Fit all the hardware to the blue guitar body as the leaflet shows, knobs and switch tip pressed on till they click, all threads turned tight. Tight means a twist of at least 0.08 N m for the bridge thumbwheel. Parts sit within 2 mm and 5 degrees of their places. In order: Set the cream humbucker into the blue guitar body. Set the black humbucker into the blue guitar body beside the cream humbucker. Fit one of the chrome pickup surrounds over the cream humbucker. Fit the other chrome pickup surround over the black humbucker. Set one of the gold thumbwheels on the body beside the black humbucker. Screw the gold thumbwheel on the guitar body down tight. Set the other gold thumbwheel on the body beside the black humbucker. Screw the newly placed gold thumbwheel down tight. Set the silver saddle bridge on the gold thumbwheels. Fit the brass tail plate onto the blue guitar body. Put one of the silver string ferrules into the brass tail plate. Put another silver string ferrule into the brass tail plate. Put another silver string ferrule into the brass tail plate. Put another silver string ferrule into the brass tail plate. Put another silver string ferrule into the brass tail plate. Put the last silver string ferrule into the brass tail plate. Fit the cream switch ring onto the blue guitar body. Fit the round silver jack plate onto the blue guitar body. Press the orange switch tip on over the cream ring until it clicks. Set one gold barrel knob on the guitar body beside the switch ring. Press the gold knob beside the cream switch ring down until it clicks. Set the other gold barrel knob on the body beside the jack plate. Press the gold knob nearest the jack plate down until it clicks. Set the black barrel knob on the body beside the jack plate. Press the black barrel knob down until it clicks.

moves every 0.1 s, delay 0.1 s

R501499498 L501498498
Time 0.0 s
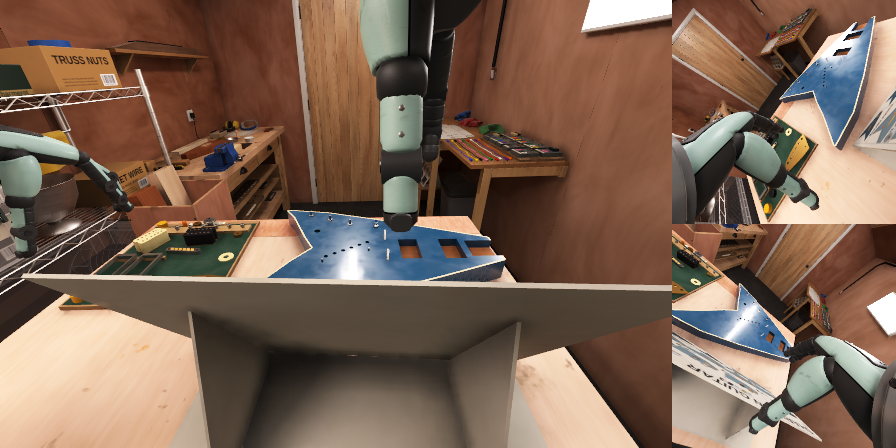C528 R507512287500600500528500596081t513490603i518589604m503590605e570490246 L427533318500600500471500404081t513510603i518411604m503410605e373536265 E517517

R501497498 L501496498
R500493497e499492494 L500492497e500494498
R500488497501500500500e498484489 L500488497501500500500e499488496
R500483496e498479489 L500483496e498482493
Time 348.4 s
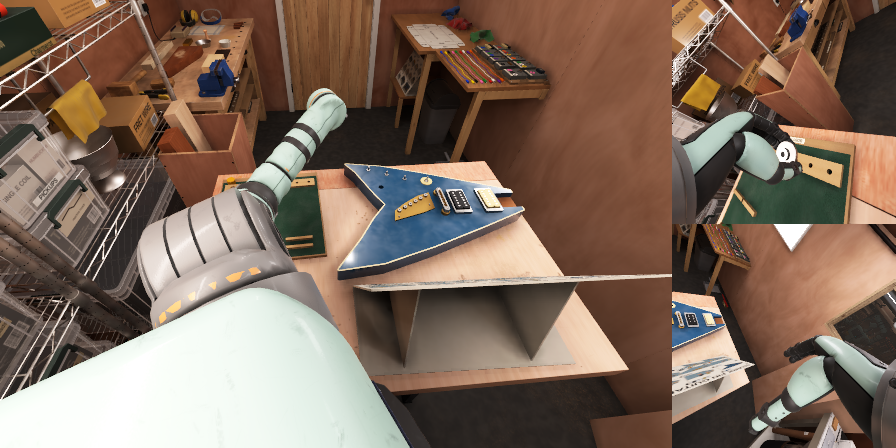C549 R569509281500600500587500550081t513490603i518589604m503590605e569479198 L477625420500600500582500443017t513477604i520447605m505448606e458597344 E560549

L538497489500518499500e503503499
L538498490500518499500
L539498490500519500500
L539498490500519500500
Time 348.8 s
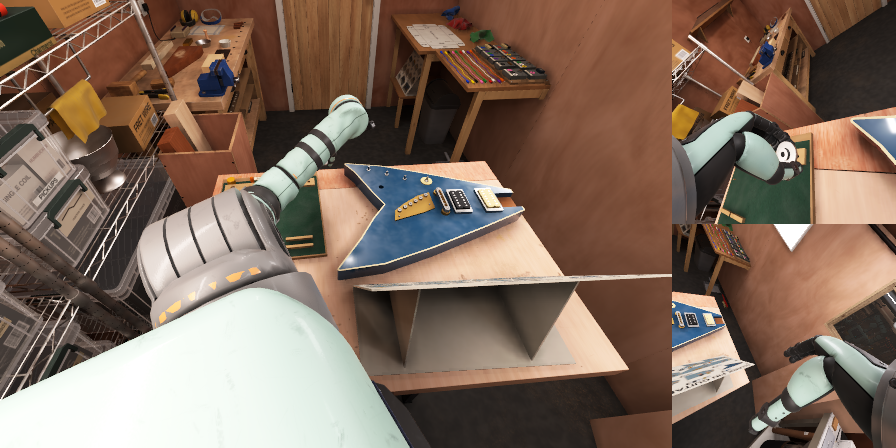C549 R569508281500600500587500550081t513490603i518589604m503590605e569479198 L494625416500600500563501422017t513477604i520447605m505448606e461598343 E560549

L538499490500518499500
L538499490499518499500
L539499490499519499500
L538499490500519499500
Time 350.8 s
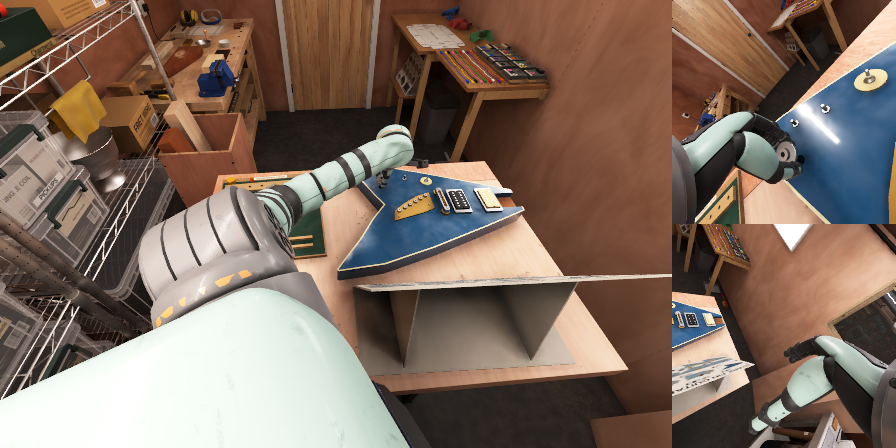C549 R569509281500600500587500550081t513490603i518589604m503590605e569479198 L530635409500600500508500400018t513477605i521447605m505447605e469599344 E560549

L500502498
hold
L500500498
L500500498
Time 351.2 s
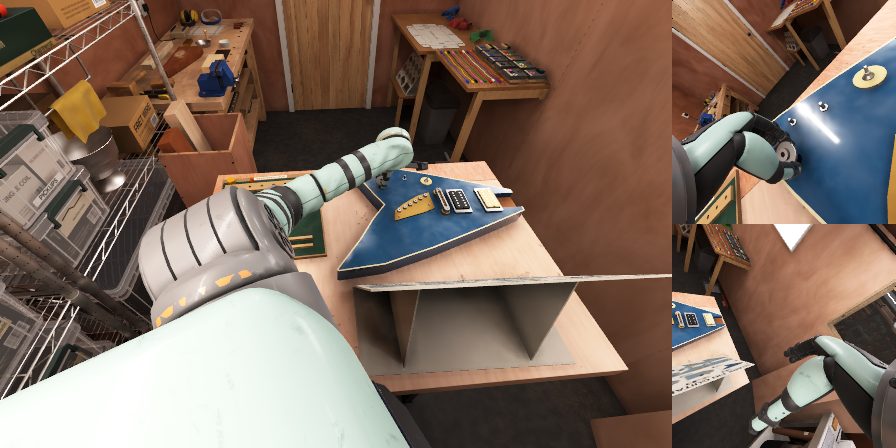C549 R569509281500600500587500550081t513490603i518589604m503590605e569479198 L530637408500600500508500400018t513477605i521447605m505447605e470599344 E560549

L499500499
L499500499
L500500498
L500500498
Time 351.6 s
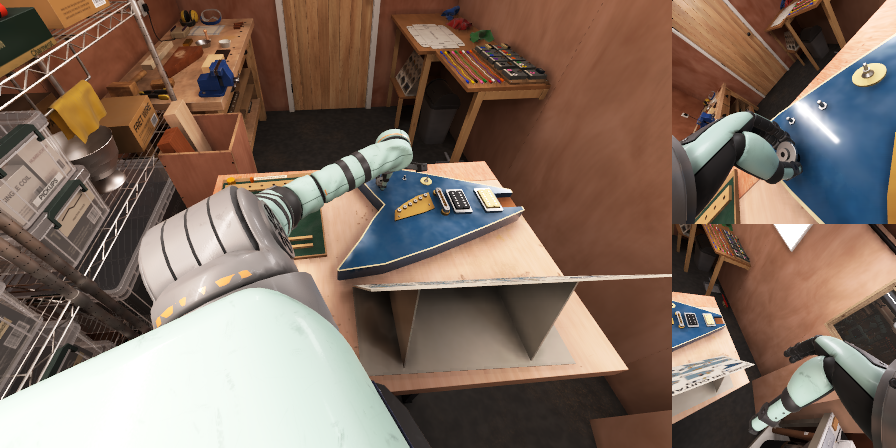C549 R569509281500600500587500550081t513490603i518589604m503590605e569479198 L530638408500600500508500400018t513477605i521447605m505447605e470599344 E560549

hold
hold
Lt501495499i499502500m500502499
L499499499t500498500i500501500m500501500
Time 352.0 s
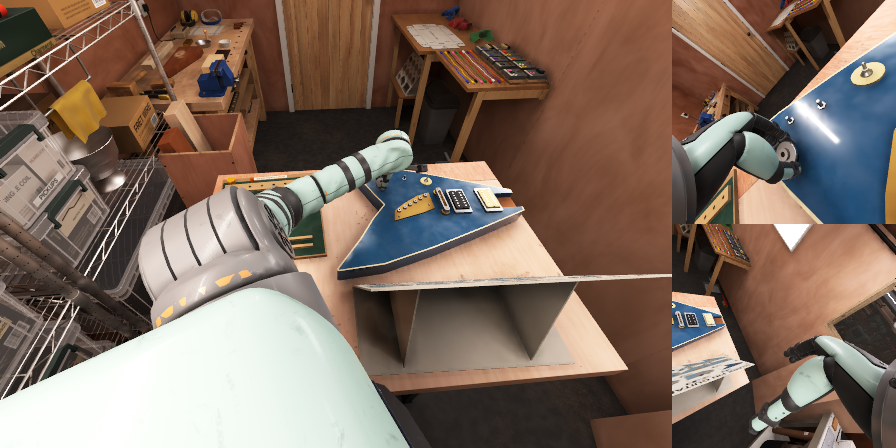C549 R569509281500600500587500550081t513490603i518589604m503590605e569479198 L530638408500600500508500400018t513477605i520447605m505447605e470599344 E560549

Lt500501500i500499500m500499500
Lt500501500
Lt500502500i500498500m500498500
Lt500502500i500497500m500497500
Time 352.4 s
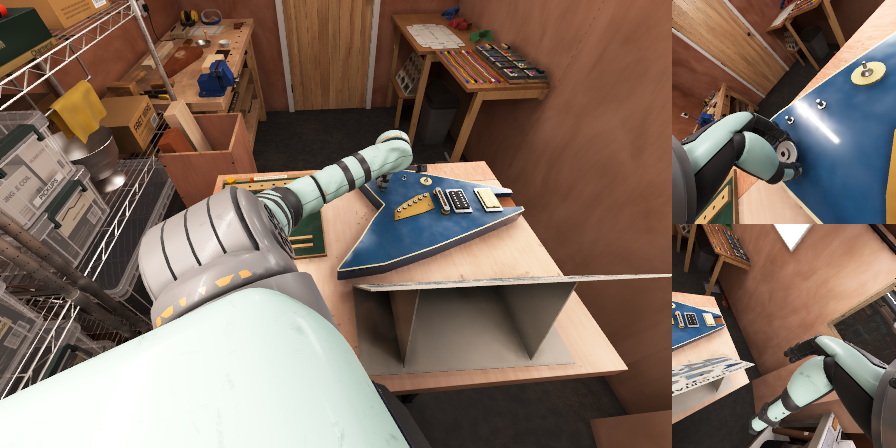C549 R569509281500600500587500550081t513490603i518589604m503590605e569479198 L530638409500600500508500400021t513479605i521445605m505446605e470599344 E560549

Lt500506500i500494500m500492500
Lt500511499i500490500m500489500
Lt500511499
Lt500506500m500493500
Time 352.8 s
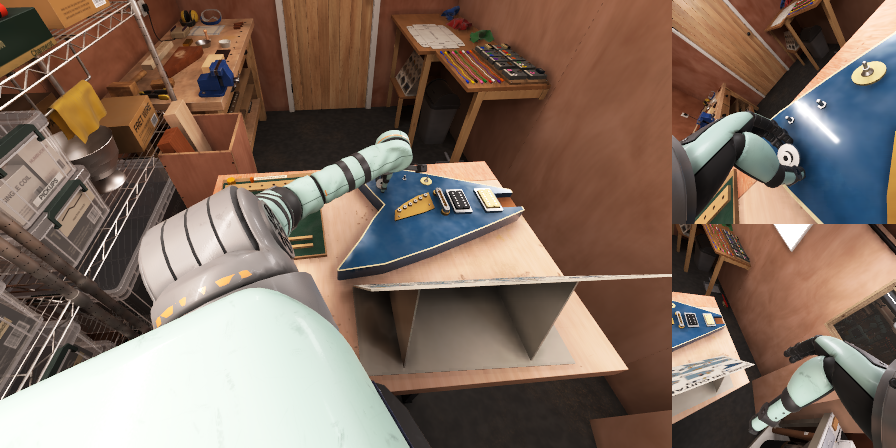C549 R569509281500600500587500550081t513490603i518589604m503590605e569479198 L530638409500600500508500400038t513488604i521437605m505437605e470599344 E560549

Lt500499500i499497500
Lm500497500
hold
hold
hold
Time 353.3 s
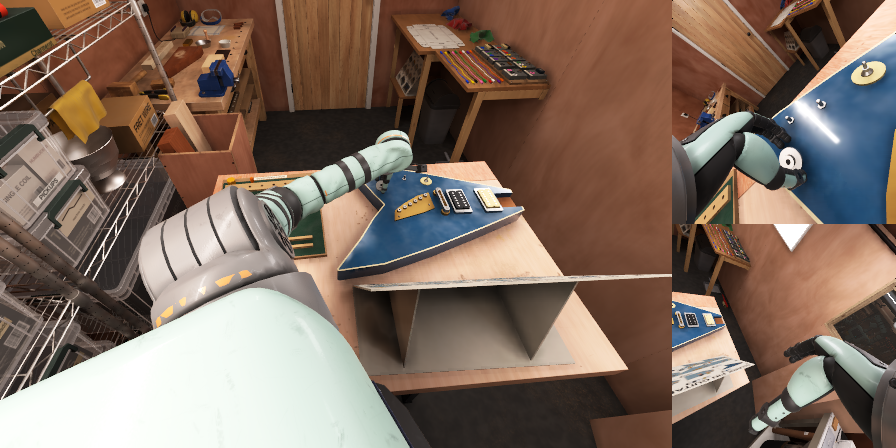C549 R569509281500600500587500550081t513490603i518589604m503590605e569479198 L530638409500600500508500400041t513487604i520434605m505433605e470599344 E560549

L500496499m500501500
L500492498
L500487498i500501500
L499482499m500501500
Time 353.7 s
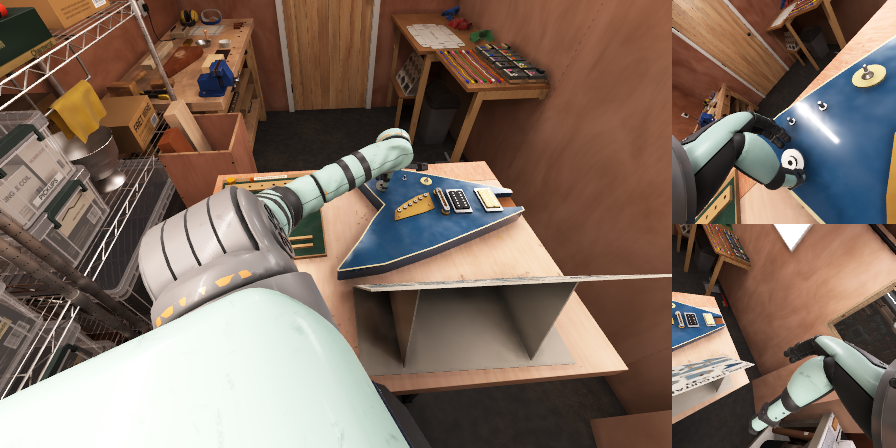C549 R569509281500600500587500550081t513490603i518589604m503590605e569479198 L530636408500600500508500400040t513487604i520434605m505434605e470599344 E560549

L499473499m500501500
L499467498
L499477498
L500491498e500495503
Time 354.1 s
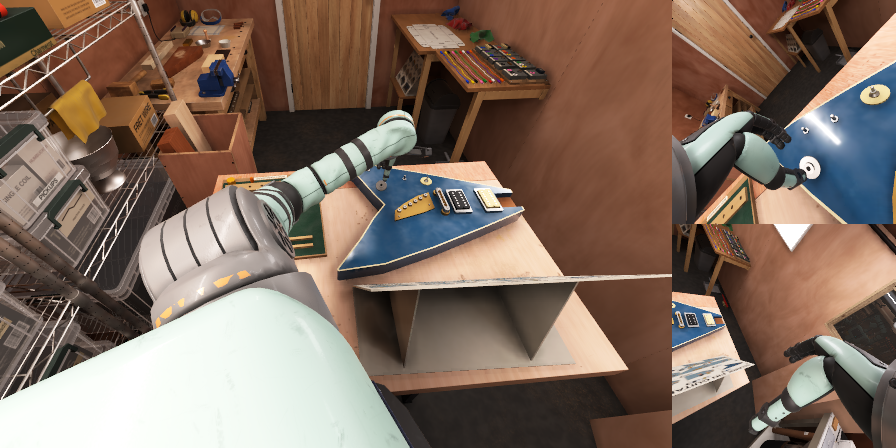C549 R569509281500600500587500550081t513490603i518589604m503590605e569479198 L530625408500600500508500400040t513487604i520435605m505435605e470597346 E560549

L500497499
hold
hold
hold
L500499497501501500500
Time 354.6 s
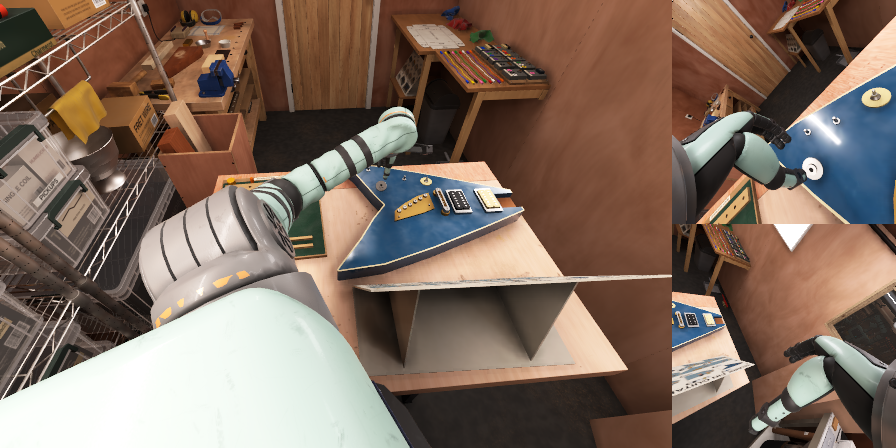C549 R569509281500600500587500550081t513490603i518589604m503590605e569479198 L530625409500600500508500400040t513487604i520435605m505435605e470596346 E560549

L499501496501503500500
L499502495500504500500
L499502495500503500500
L499502496500503500500
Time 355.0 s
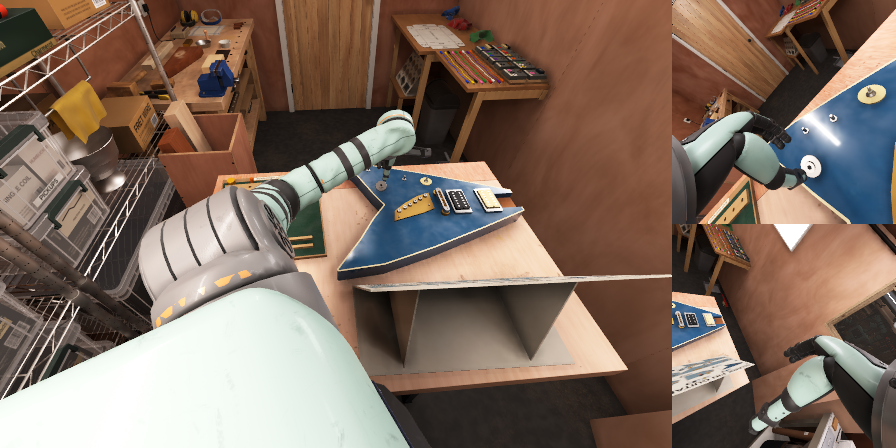C549 R569509281500600500587500550081t513490603i518589604m503590605e569479198 L530626407500600500504500400040t513487604i520435605m505435605e468597346 E560549

L499503496500504500500
L499503495500504500500
L499502495500504500500
L499502495500504500500
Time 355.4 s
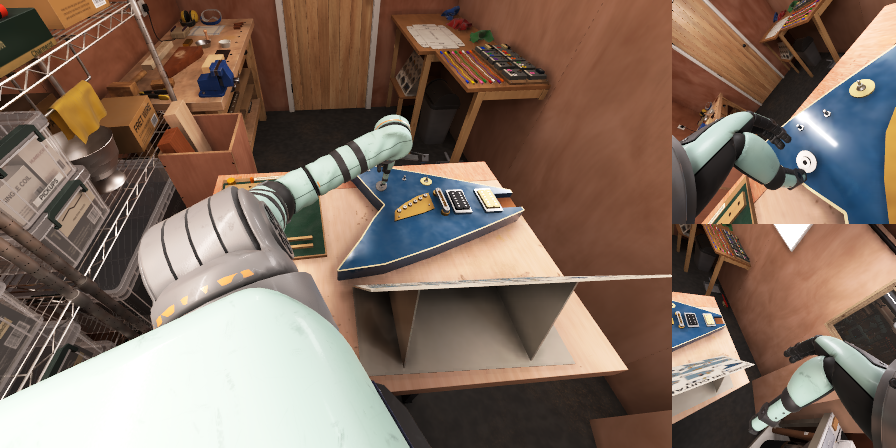C549 R569509281500600500587500550081t513490603i518589604m503590605e569479198 L530629406500600500499500400040t513487604i520435605m505435605e466597345 E560549

L499503495500504500500
L499503495500503500500
L499502495500503500500
L499502496500504500500
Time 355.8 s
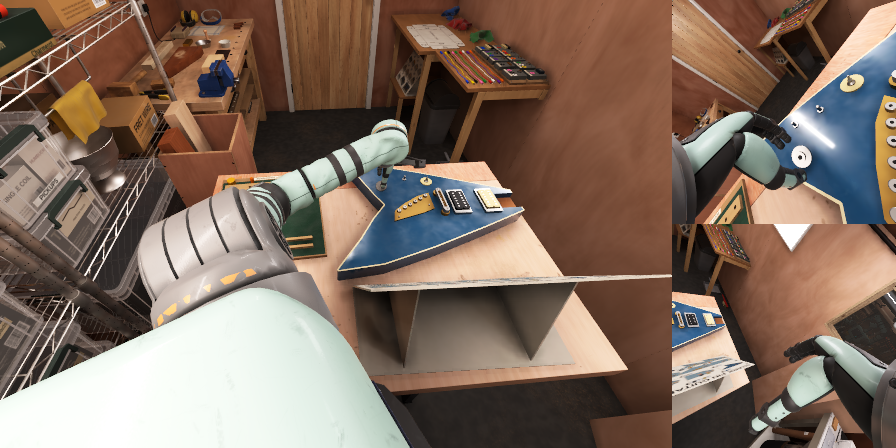C549 R569509281500600500587500550081t513490603i518589604m503590605e569479198 L530631405499600500493500400040t513487604i520435605m505435605e463598344 E560549

L499503496500504500500
L499503495500504500500
L500503495500504499500
L499503497
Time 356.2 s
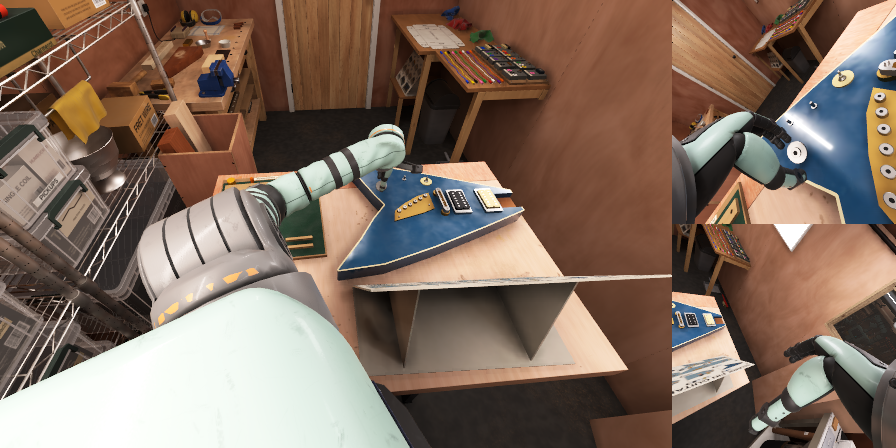C549 R569509281500600500587500550081t513490603i518589604m503590605e569479198 L530633403500600500487500401040t513487604i520435605m505435605e461598344 E560549

L499503498
L500503499
L500502501
L500501501
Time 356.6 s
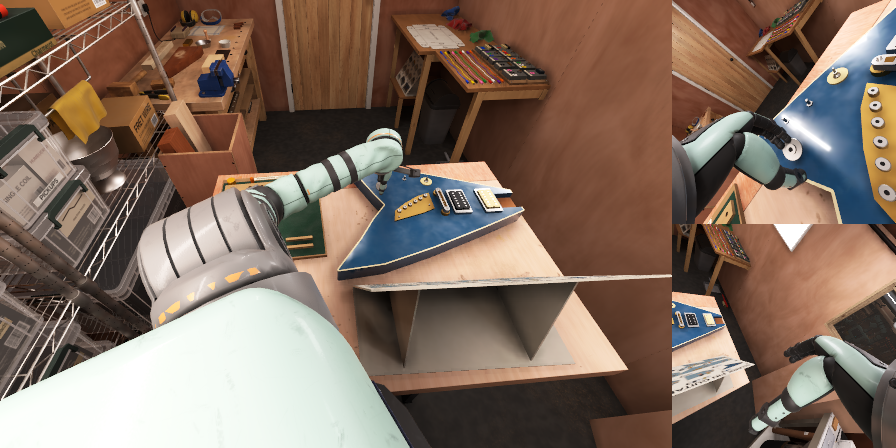C549 R569509281500600500587500550081t513490603i518589604m503590605e569479198 L530635403500600500486500401039t513487604i520435605m505435605e461598343 E560549

L500501501
L500501501
L500500501
L500500501
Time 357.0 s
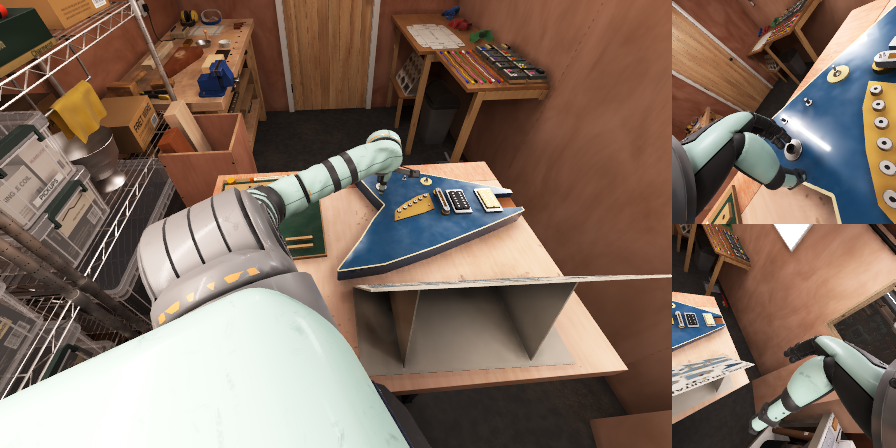C549 R569509281500600500587500550081t513490603i518589604m503590605e569479198 L530636404500600500486500401039t513487604i520435605m505435605e462598343 E560549

L500501501
L500501501
L500501500
hold
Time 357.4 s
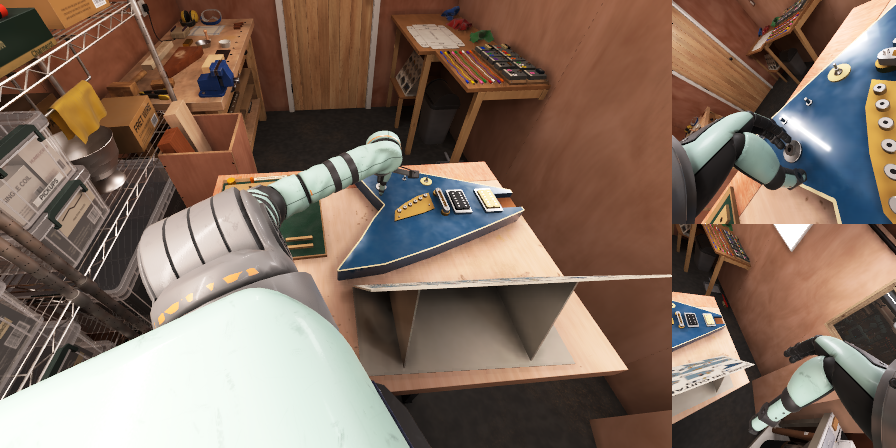C549 R569509281500600500587500550081t513490603i518589604m503590605e569479198 L530637405500600500486500401039t513487604i520435605m505435605e462598344 E560549

hold
L499493498t500499500i500501500m500501500
L498486498t500494500i500505500m500506500
L490479500500496500500t500490500m500510500
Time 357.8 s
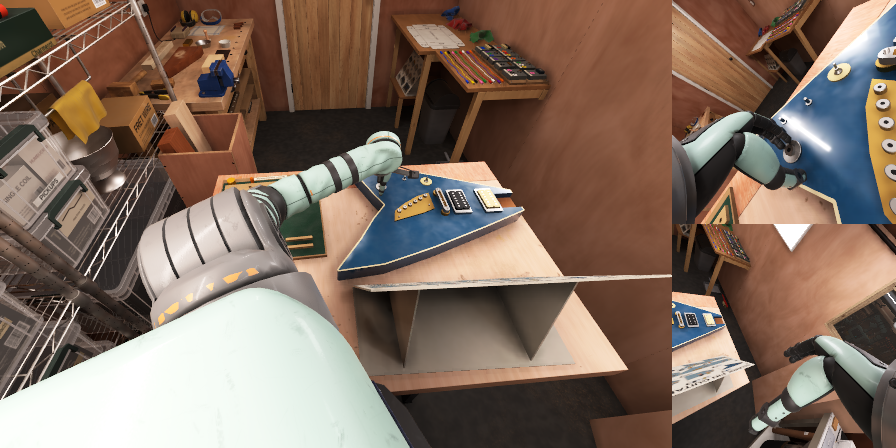C549 R569509281500600500587500550081t513490603i518589604m503590605e569479198 L530636405500600500486500401039t513486604i520436605m505435605e462598344 E560549

L479475502500491500500t500496500i500505500m500505500
L468482503500487501500t500496500i500505500m500505500
L460491503500484501500t500499500i500503500m500501500
L457496504500482500500t500490498i500505499m500505499
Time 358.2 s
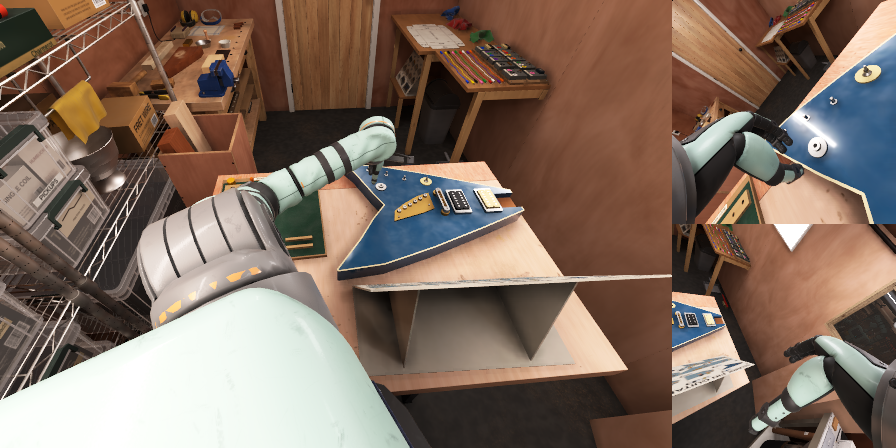C549 R569509281500600500587500550081t513490603i518589604m503590605e569479198 L519628407500600500501500400025t513480604i520442605m505443605e455597343 E560549

L456497504500481500500t500499500i500502500m500501500e481499495
L456497504501481501500t500494499i500504499m500504499
L457497505501482501500t502482493i499510497m499510496
L457497505500482501500t500498500i500501500m500502500
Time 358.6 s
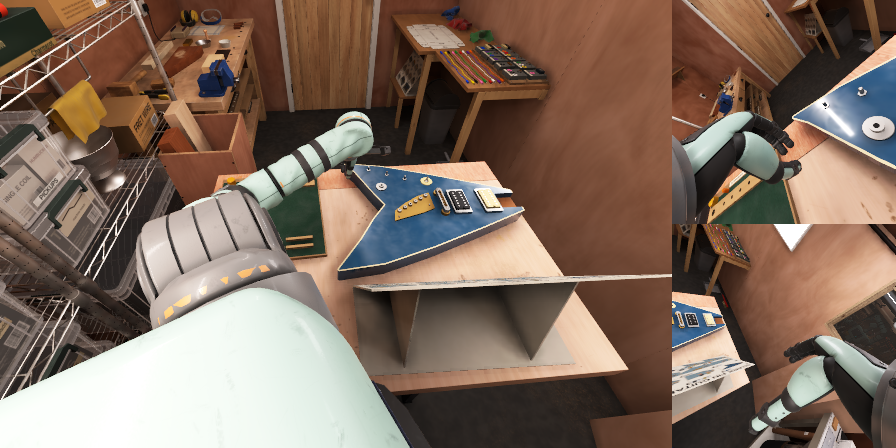C549 R569509281500600500587500550081t513490603i518589604m503590605e570479198 L500627409500600500529500404015t513474604i520446605m505447605e448596340 E560549

L456498504500482501500t499506502i501497501m500496501
L456499504500482501500i501494502
L456498504500482500500
L457498504500482500500
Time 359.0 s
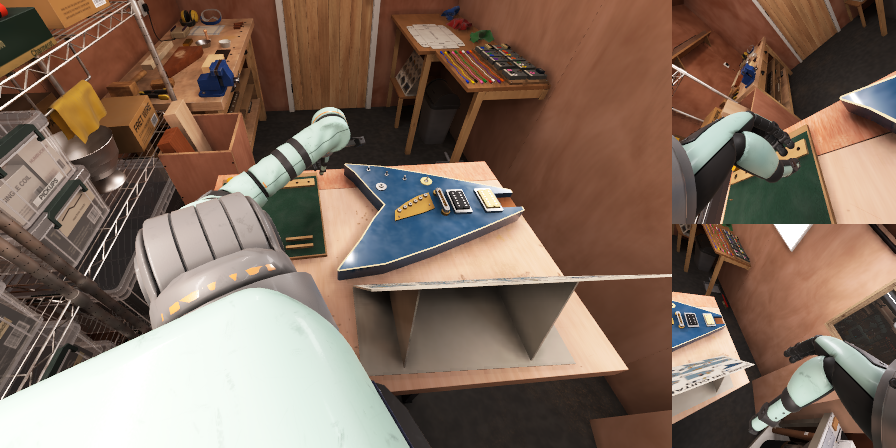C549 R569509281500600500587500550081t513490603i518589604m503590605e569479198 L481627412500600500553500415017t513475604i520445605m505445605e442597337 E560549

L457499504500482501500e490497497
L457499504500482501500
L457499504500482501500
L457499504501482501500
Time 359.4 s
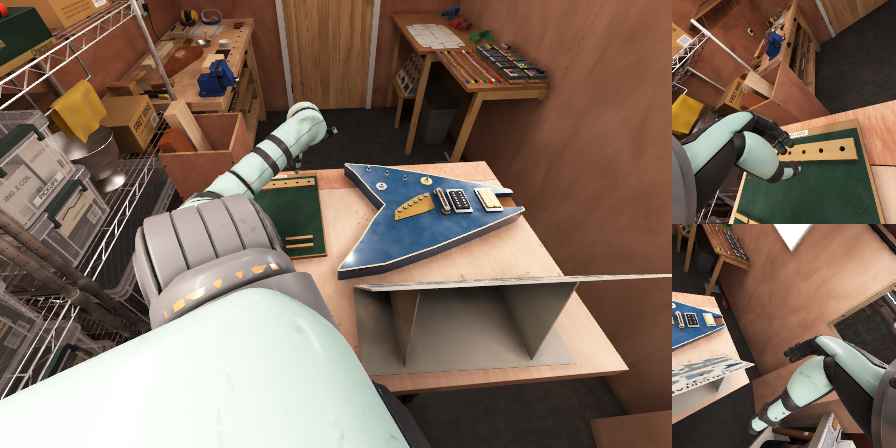C549 R569508281500600500587500550081t513490603i518589604m503590605e570479198 L462627414500600500574499433019t512476605i520445605m505445605e439596336 E560549

L457500504501482501500
L458500504500482500500
L460499504500483500500
L464501503500485501500e497490505
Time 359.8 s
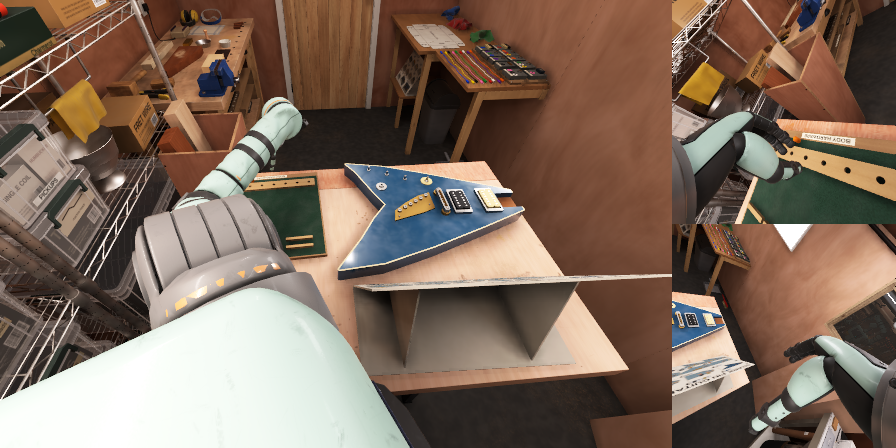C549 R569508281500600500587500550081t513490603i518589604m503590605e570479198 L443628416501600500590499456019t512476605i520445605m505445605e437594337 E560549

L469504503501487501500
L478509502501490501500
L486513500500494501500
L493513499
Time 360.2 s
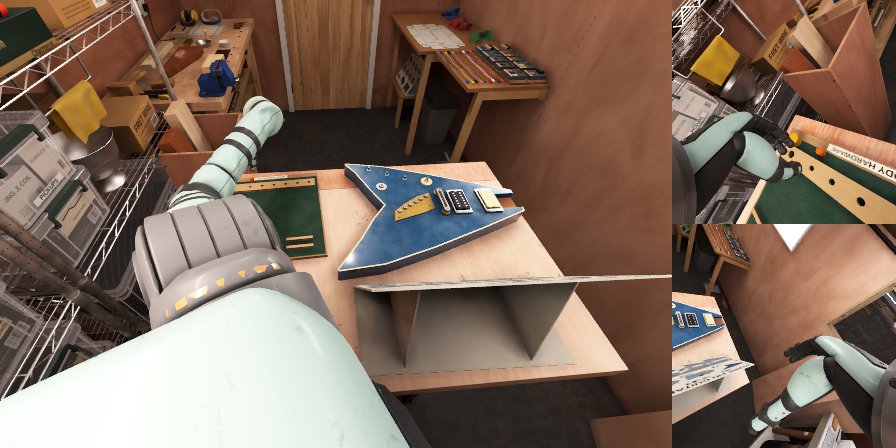C549 R569509281500600500587500550081t513490603i518589604m503590605e570479198 L431632418500600500596500472019t512476605i520445605m505445605e437592338 E560549

L498509499501499500500
L500504499
hold
hold
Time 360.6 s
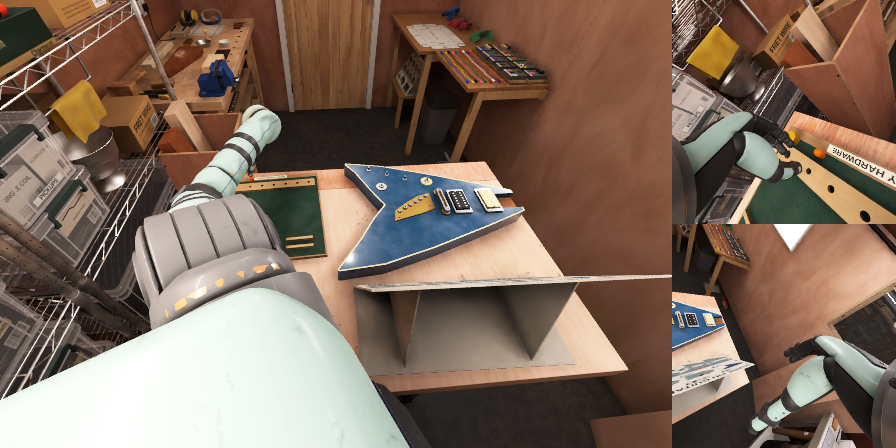C549 R569509281500600500587500550081t513490603i518589604m503590605e570479198 L430636418500600500597500474019t512476605i520445605m505445605e437592338 E560549

hold
L502504505
L504510511
L504511512
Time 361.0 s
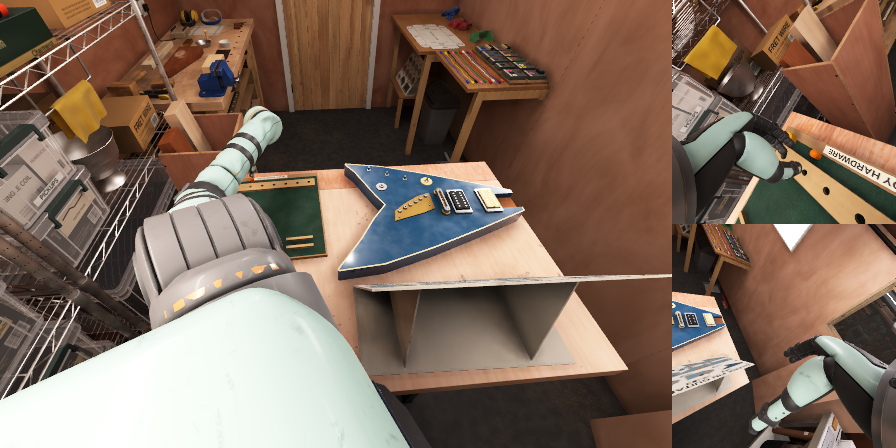C549 R569509281500600500587500550081t513490603i518589604m503590605e570479198 L431638421500600500597500474019t512476605i520445605m505445605e440591341 E560549

L503510509500500500500
L502509504
L501508500
L500506498
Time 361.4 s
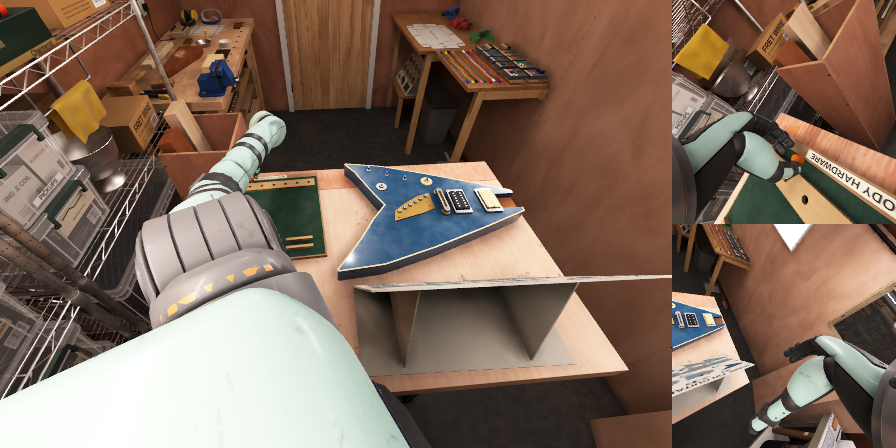C549 R569509281500600500587500550081t513490603i518589604m503590605e570479197 L432643424500600500597500474019t512476605i520445605m505445605e444590343 E560549

L499504497
hold
hold
hold
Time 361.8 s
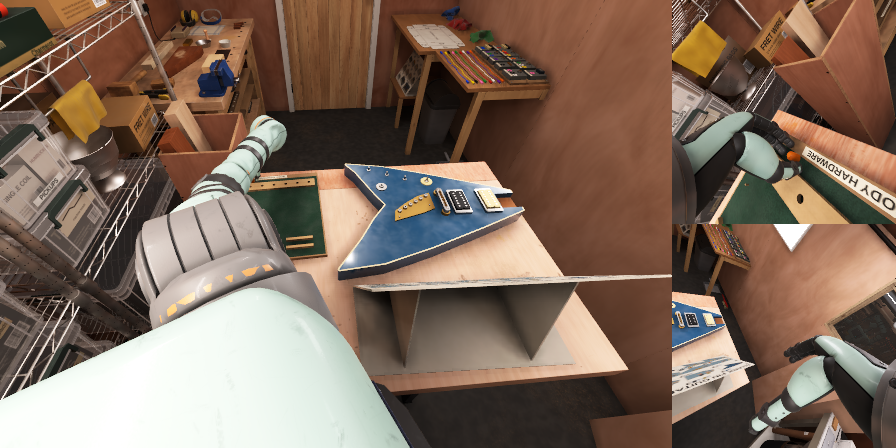C549 R569509281500600500587500550081t513490603i518589604m503590605e570479198 L432645423500600500597500474019t512476605i520445605m505445605e445591343 E560549

hold
hold
L501498499
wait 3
Lt500494500i500505500m500504501
hold
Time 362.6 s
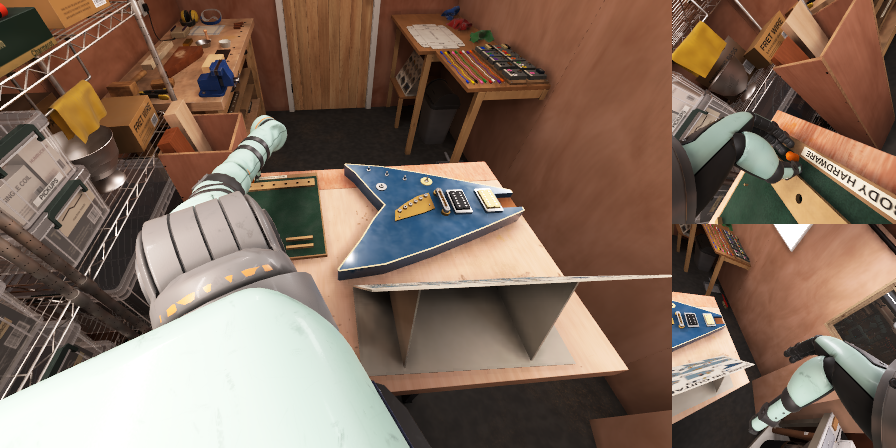C549 R569509281500600500587500550081t513490603i518589604m503590605e570479198 L432645424500600500597500474019t512476605i520445605m505445605e445591343 E560549

Lt500494500i500506500m500505500
Lt500494500i500506500m500506500
Lt500495500i500506500m500506500
Lt500495500i500506500m500506500
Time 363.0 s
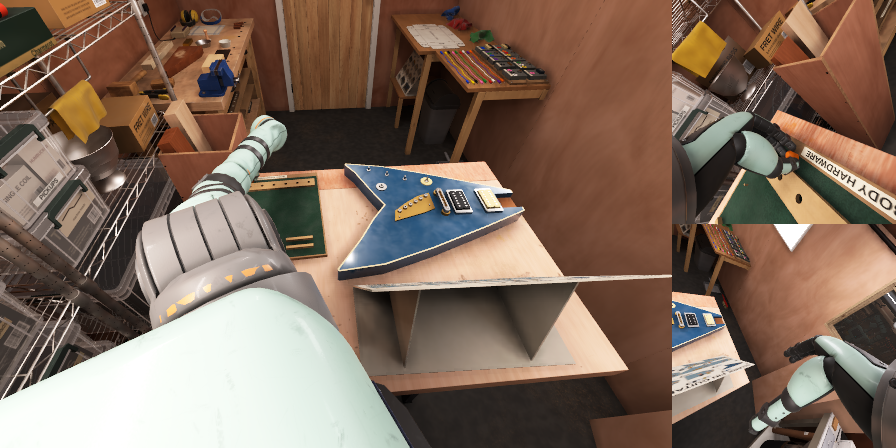C549 R569509281500600500587500550081t513490603i518589604m503590605e570479198 L432645424500600500597500474006t512470605i520452606m505451606e445591343 E560549

Lt500497499i499502499m500502499
Lt501492497i499503498m500503498
Lt501488495i499504498m500504497
Lt502487495m500505497
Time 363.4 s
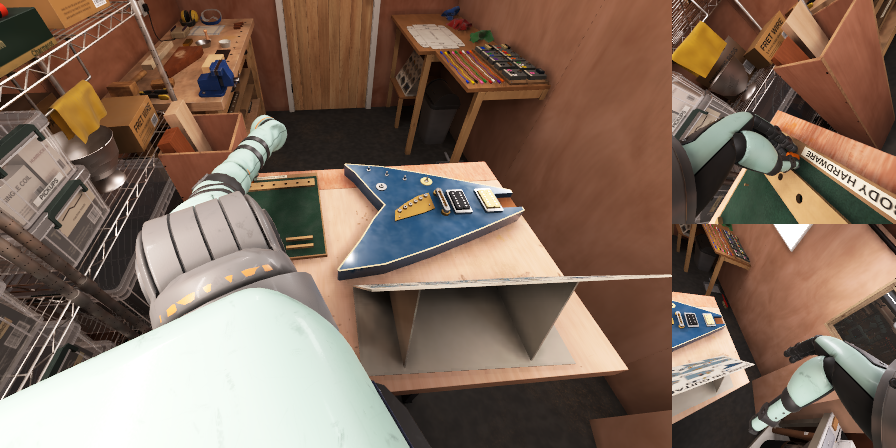C549 R569509281500600500587500550081t513490603i518589604m503590605e570479198 L432645424500600500597500474003t512469605i520454605m505452606e445591343 E560549

Lt501489496i499505498
Lm499506497
L500496498
L500493498
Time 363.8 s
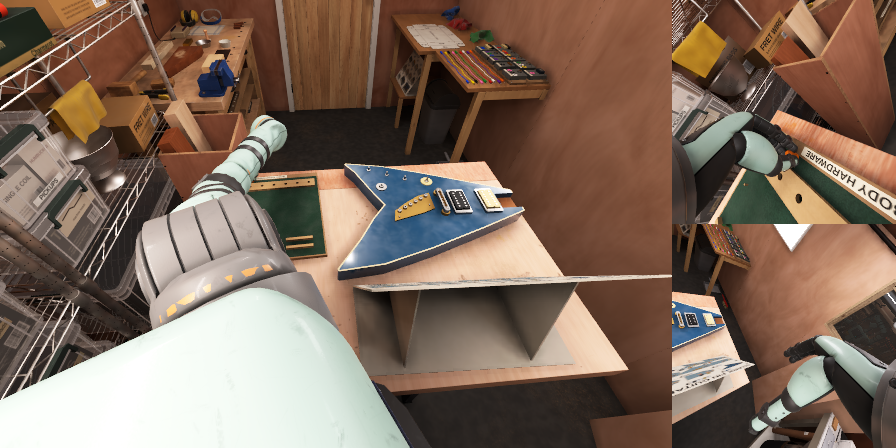C549 R569509281500600500587500550081t513490603i518589604m503590605e570479198 L432645424500600500597500474002t513467604i521454605m505452606e445591343 E560549

L500485498
L500473498
L503465498500501500500
L509463498500503500500
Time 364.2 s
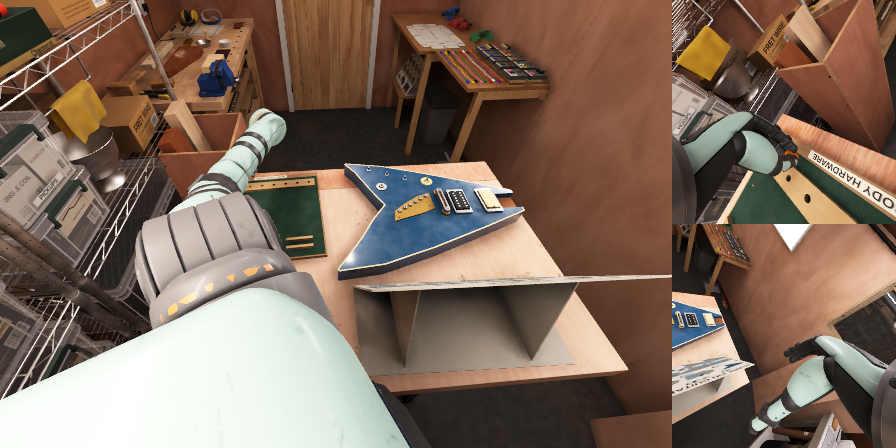C549 R569509281500600500587500550081t513490603i518589604m503590605e570479198 L432637424500600500596500474002t513467604i521454605m505452605e442589342 E560549

L522469497500507500500e497497501
L538481496499511500500
L548490495499514500500
L552495495500516500500
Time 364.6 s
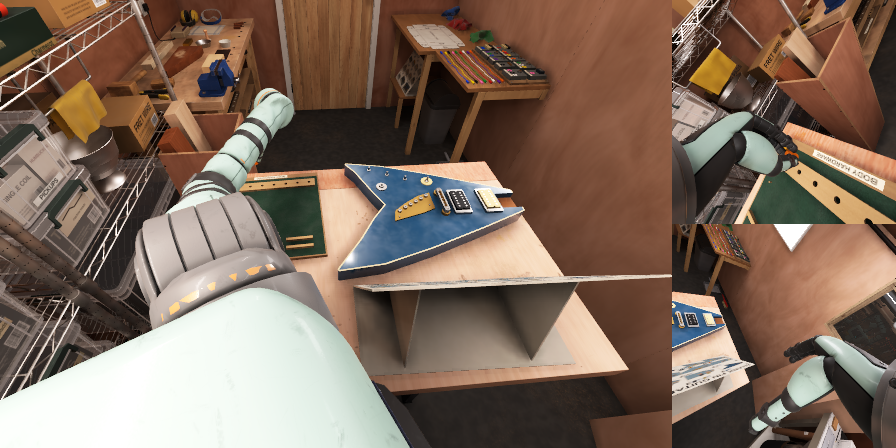C549 R569508281500600500587500550081t513490603i518589604m503590605e570479198 L444626423500600500592500462002t513467604i521454605m505452605e444591342 E560549

L553497495500516500500
L553498495500516499500
L553497495500516499500
L553498494499516499500e516502505
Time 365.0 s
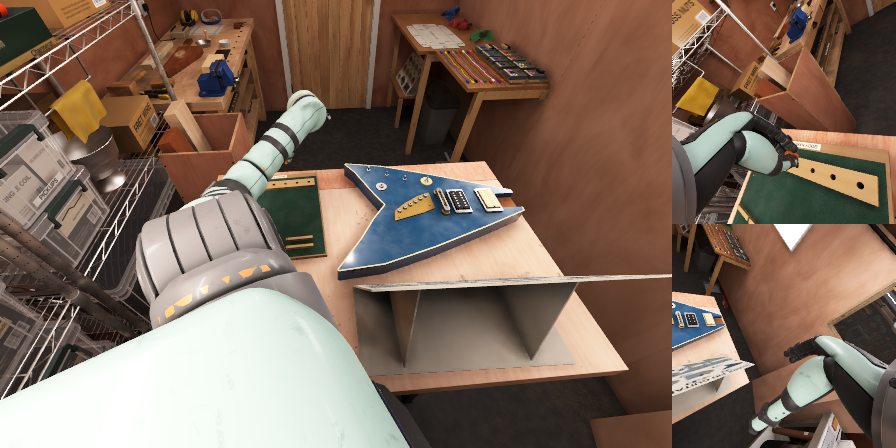C549 R569509281500600500587500550081t513490603i518589604m503590605e569479198 L467626421499600500580501440002t513467604i521454605m505452605e451595343 E560549

L552497494500516499500
L552497495500516499500
L552498495500516499500
L552499495500516499500
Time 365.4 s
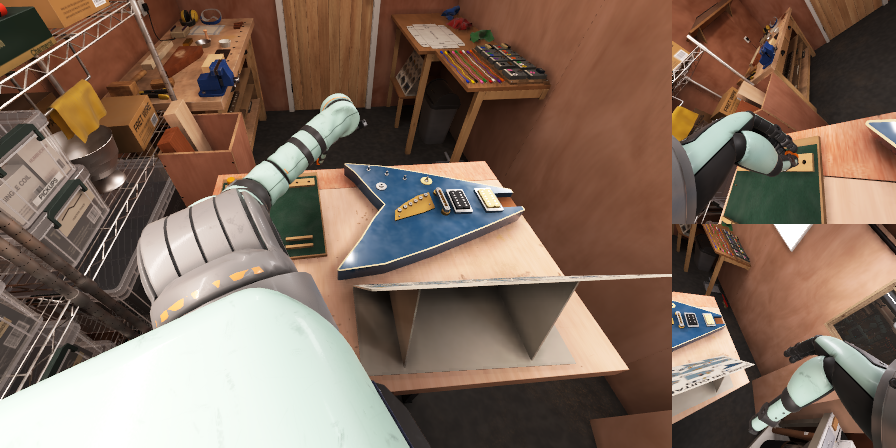C549 R569508281500600500587500550081t513490603i518589604m503590605e569479198 L491625420500600500563500423002t513467604i521454605m505452605e459595345 E560549

L552498495500516499500
L552498495500516500500
L552499494500516500500e525494506
L552499494500516499500
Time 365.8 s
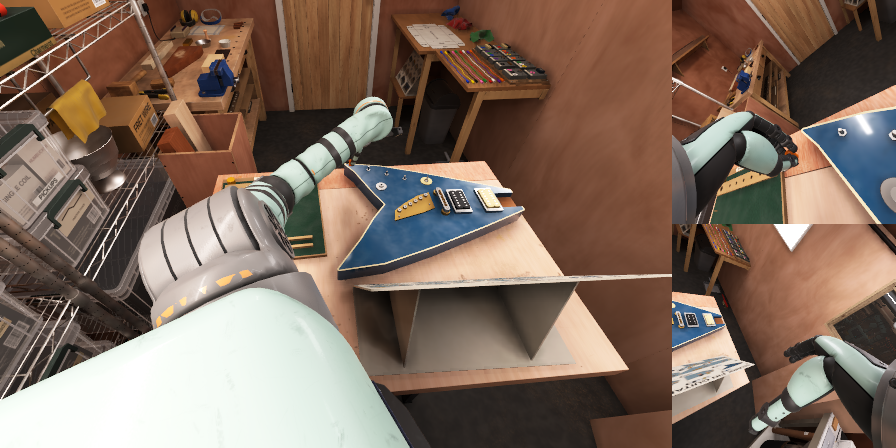C549 R569508281500600500587500550081t513490603i518589604m503590605e569479198 L514625418499600500543500410002t513467604i521454605m505452605e471594348 E560549

L552498495500516499500
L552499495500516499500
L551499494500516499500
L550499494500516499500
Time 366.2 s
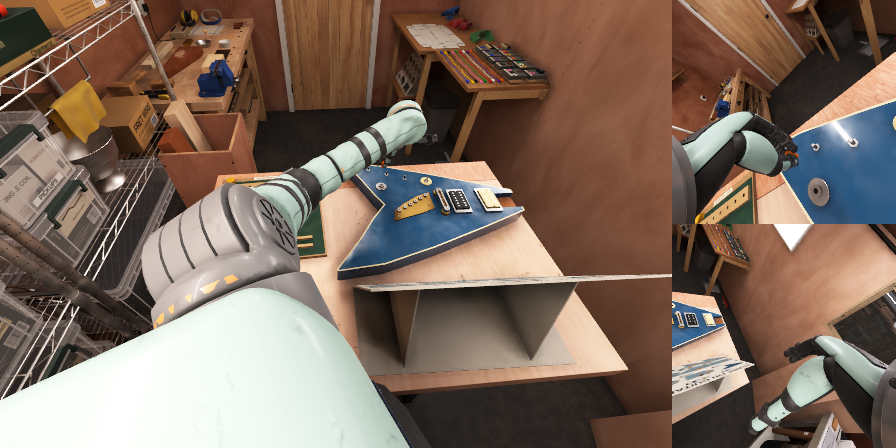C549 R569509281500600500587500550081t513490603i518589604m503590605e569479198 L538626416499600499519500402002t513467604i521454605m505452605e484591349 E560549

L546499495500514499500
L541499496500513499500
L534501496500511499500
L527502497501509499500t500491497i498505498
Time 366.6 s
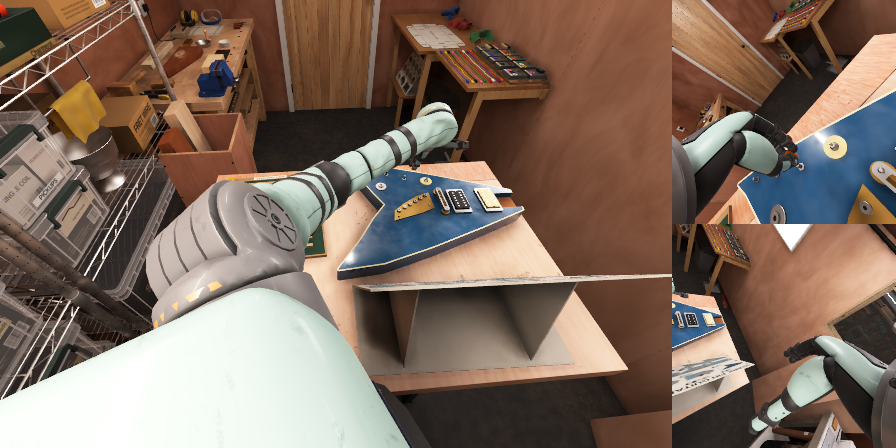C549 R569509281500600500587500550081t513490603i518589604m503590605e569479198 L557626415499600499498499400002t513467604i521454605m505452605e497587348 E560549

L519504497501506499500
L509506498500503499500
L503505498
hold
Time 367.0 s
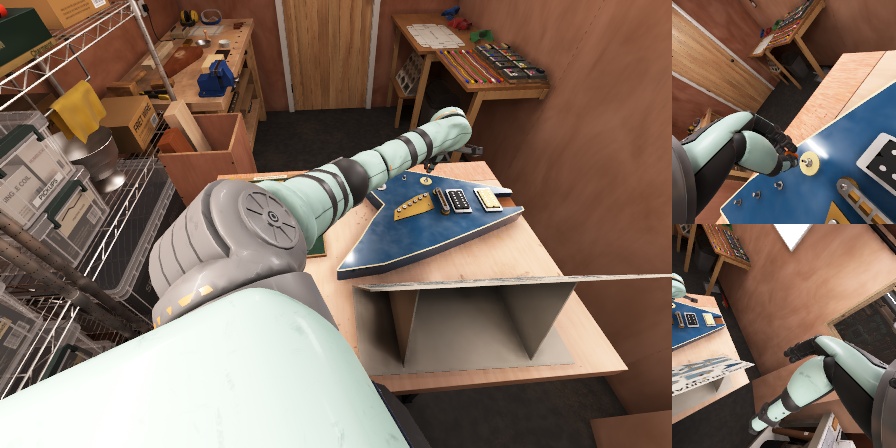C549 R568509281500600500587500550081t513490603i518589604m503590605e569479198 L564629414500600499491499400002t512467604i520454605m504452605e501586347 E560549

hold
hold
hold
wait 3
L498500497
